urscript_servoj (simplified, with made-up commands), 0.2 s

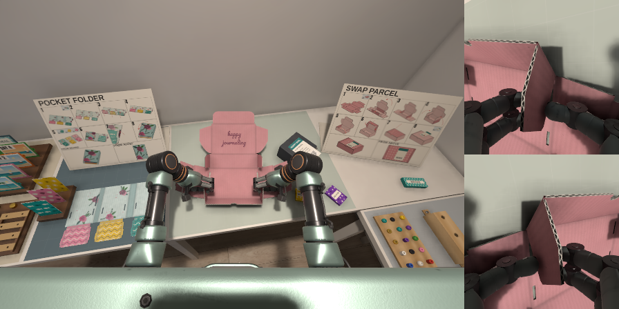R joints 2 -3 97 26 -96 -87, 435 -109 835, 3 48 -88, -1 88 48, 4, tips 0 -12 127, 12 11 131, -12 9 133. L joints 2 -5 97 23 -96 -87, 434 98 835, 3 -48 -88, 1 88 -48, 4, tips 0 12 127, 12 -10 131, -12 -9 132. Torso joints 796. Base. Head 0 56. Camera 125 0 1545, 56 0 -83, 0 -100 0
right: servoj([0.0262, -0.0510, 1.6888, 0.4545, -1.6670, -1.5197])
right: rq_move(246)
right: set_thumb([0.000, -0.012, 0.127])
right: set_index([0.012, 0.011, 0.131])
right: set_middle([-0.012, 0.009, 0.133])
left: servoj([0.0275, -0.0895, 1.6853, 0.4095, -1.6702, -1.5262])
left: rq_move(246)
left: set_thumb([0.000, 0.012, 0.127])
left: set_index([0.012, -0.010, 0.131])
left: set_middle([-0.012, -0.009, 0.132])
set_torso([0.796])
set_base([0.000, 0.000, 0.0000])
set_head([0.0008, 0.9789])

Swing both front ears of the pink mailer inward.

right: servoj([0.0254, -0.0502, 1.7021, 0.4582, -1.6825, -1.5126])
right: rq_move(210)
right: set_thumb([0.000, -0.023, 0.129])
right: set_index([0.012, 0.022, 0.131])
right: set_middle([-0.012, 0.022, 0.132])
left: servoj([0.0254, -0.0869, 1.6998, 0.4193, -1.6816, -1.5215])
left: rq_move(210)
left: set_thumb([0.000, 0.023, 0.129])
left: set_index([0.012, -0.021, 0.131])
left: set_middle([-0.012, -0.022, 0.131])
set_base([0.000, 0.000, -0.0004])
